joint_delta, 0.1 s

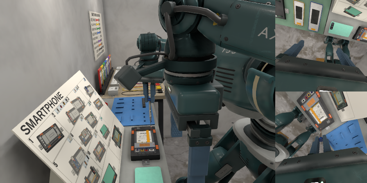R joints 95 36 -82 126 -81 96 -158, 328 -97 969, 0 0 -100, 93 -37 0, 13. L joints 140 79 -112 129 114 -105 52, 301 315 1051, 0 0 -100, 0 -100 0, 110. Torso joints 343. Base. Camera 368 562 1248, 1 -94 -35, -100 1 -5

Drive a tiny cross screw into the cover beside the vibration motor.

R498502498503497498501487
